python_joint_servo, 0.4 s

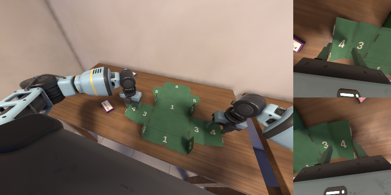R joints 96 47 -84 100 78 -83 53, 501 -236 55, 0 5 -100, 0 -100 -5, 63. L joints 94 47 -82 103 77 -85 57, 487 230 53, 0 -3 -100, 2 -100 3, 63. Torso joints 434. Base. Head 20 48. Camera 172 27 543, 63 23 -74, 34 -94 0
right.servo_j([1.672, 0.814, -1.464, 1.745, 1.369, -1.447, 0.928])
right.gripper.move(0.063)
left.servo_j([1.638, 0.815, -1.435, 1.796, 1.337, -1.486, 0.988])
left.gripper.move(0.063)
torso.move(0.434)
base.move(0.000, 0.000, 0.000)
head.move(0.349, 0.837)

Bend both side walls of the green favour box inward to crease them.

right.servo_j([1.680, 0.816, -1.392, 1.772, 1.467, -1.428, 0.921])
right.gripper.move(0.060)
left.servo_j([1.644, 0.819, -1.361, 1.827, 1.432, -1.455, 0.984])
left.gripper.move(0.060)
